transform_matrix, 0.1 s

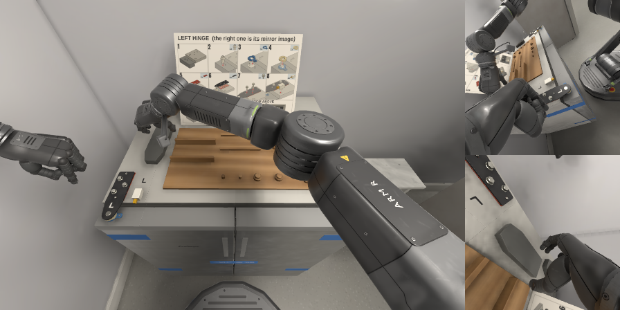R 592 240 59, 49 -3 -87, 4 100 -1, 69, tips 15 5 124, 24 89 126, 6 89 125, -10 40 66, -21 39 59. L 378 388 87, 0 0 -100, -17 98 0, 0, tips 21 -44 80, 18 -48 125, 6 -43 75, -10 -40 66, -22 -38 60. Base. Head 0 43. Camera 128 5 469, 65 0 -76, 0 -100 0
right matrix: -0.870 0.040 0.492 0.592 0.032 0.999 -0.025 0.240 -0.492 -0.006 -0.870 0.059; gripper: 0.069; thumb: 0.015 0.005 0.124; index: 0.024 0.089 0.126; middle: 0.006 0.089 0.125; ring: -0.010 0.040 0.066; little: -0.021 0.039 0.059
left matrix: -0.985 -0.174 0.001 0.378 -0.174 0.985 -0.004 0.388 0.000 -0.005 -1.000 0.087; gripper: 0.000; thumb: 0.021 -0.044 0.080; index: 0.018 -0.048 0.125; middle: 0.006 -0.043 0.075; ring: -0.010 -0.040 0.066; little: -0.022 -0.038 0.060
base: 0.000 0.000 0.000
head: 0.001 0.751

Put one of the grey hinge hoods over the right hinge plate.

right matrix: -0.857 0.037 0.515 0.601 0.029 0.999 -0.023 0.255 -0.515 -0.005 -0.857 0.048; gripper: 0.070; index: 0.024 0.089 0.125; little: -0.022 0.040 0.059
left matrix: -0.985 -0.174 0.000 0.378 -0.174 0.985 -0.005 0.387 0.001 -0.005 -1.000 0.087; thumb: 0.022 -0.045 0.081; ring: -0.010 -0.041 0.066
